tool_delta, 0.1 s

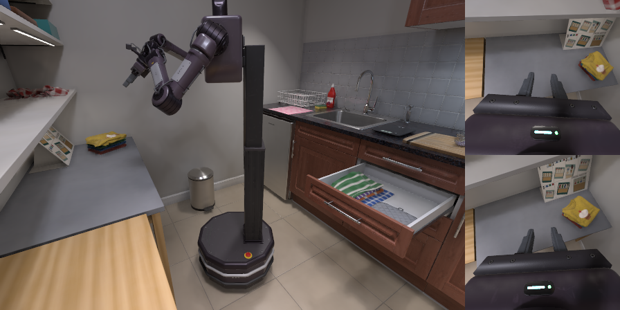R -581 94 1342, -67 71 -22, -27 3 96, 34. L -517 94 1134, -69 71 -17, -27 -3 96, 34. Base. Camera 1356, -1 39 92, 100 2 0

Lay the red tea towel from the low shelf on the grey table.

R499500499500500500500 L500500499 B521485531
